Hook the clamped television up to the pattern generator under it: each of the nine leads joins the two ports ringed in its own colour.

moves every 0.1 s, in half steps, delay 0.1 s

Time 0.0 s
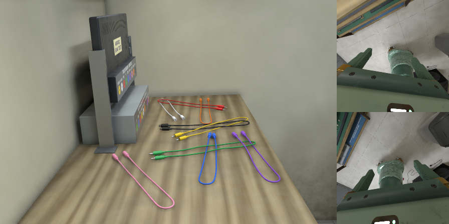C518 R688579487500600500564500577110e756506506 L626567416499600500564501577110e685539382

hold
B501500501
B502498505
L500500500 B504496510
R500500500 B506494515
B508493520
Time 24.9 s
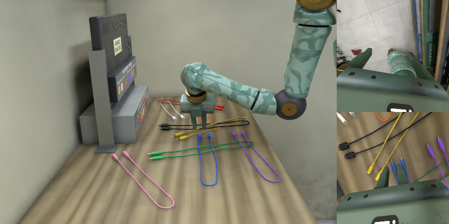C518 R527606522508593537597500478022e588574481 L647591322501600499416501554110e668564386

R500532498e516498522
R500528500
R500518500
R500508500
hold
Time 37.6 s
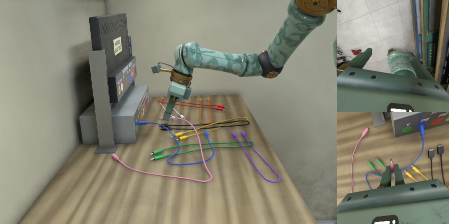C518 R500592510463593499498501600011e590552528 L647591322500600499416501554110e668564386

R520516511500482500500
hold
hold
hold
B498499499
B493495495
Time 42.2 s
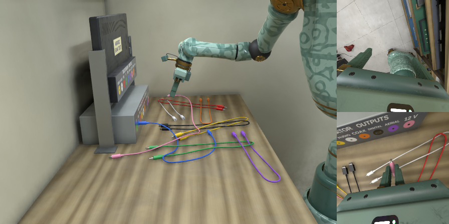C518 R501598605463593501505501600011e591548593 L630591378500600499423501564110e659564439

R442528568502502502500
R448522543
R459514523502502502500
R475506510
hold
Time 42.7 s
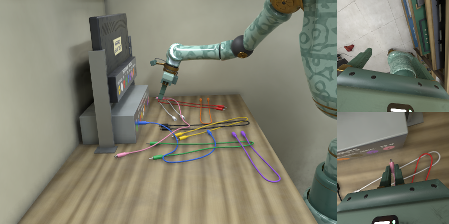C518 R489603618462593502507500600011e577544591 L630591378500600499423501564110e659564439

hold
R500498498
hold
hold
hold
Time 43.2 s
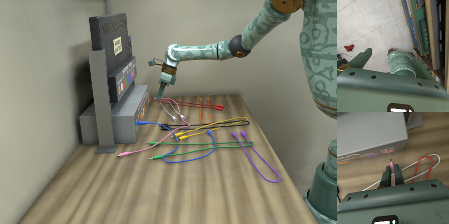C518 R488604618462592503507500600011e576544591 L630591378500600499423501564110e659564439

R498500500
R494502499500498500500
R489502498
R490500500
R490498500
R490498502
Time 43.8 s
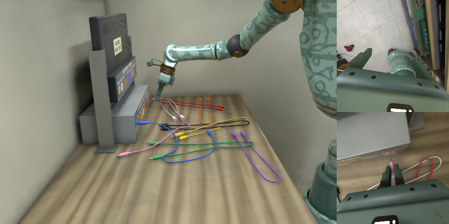C518 R486604618462592502506500600011e573543590 L630591378500600499423501564110e659564439

R488498502
R488500500
R490500500
R490498502
R488498502
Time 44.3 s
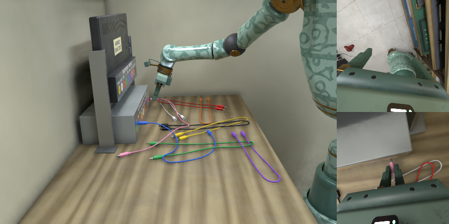C518 R483604618462593502506500600011e570542589 L630591378500600499423501564110e659564439

R488498502
R486498500
R482498501
R480498501500500502500
R478498502
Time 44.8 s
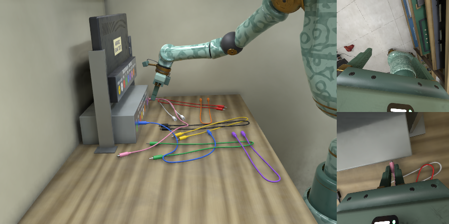C518 R481604618463593502506500600011e566541588 L630591378500600499424501564110e659564439

R482498503
R488498502
R492498501
R494498501
R496498501
